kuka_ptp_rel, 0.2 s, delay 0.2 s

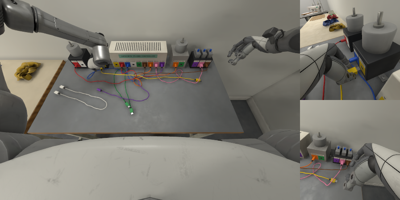R joints 107 107 -116 116 -95 35 -124, 530 -393 1048, 9 33 -94, 96 -26 0, 13, tips 16 30 122, 18 71 123, 7 47 80, -11 44 71. L joints 95 53 -121 94 -119 71 -11, 658 347 868, 42 -2 -91, -4 -100 0, 3, tips 16 -37 135, 17 -64 136, 7 -49 67, -11 -46 60. Torso joints 712. Base. Head 0 62. Camera 120 -2 1391, 47 0 -88, 0 -100 0

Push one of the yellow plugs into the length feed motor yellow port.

R: GRIP(12.7)
L: PTP_REL {A1 -0.02, A2 -0.07, A3 0.07, A4 -0.34, A5 0.12, A6 -0.09, A7 -0.28}
L: GRIP(0.0)
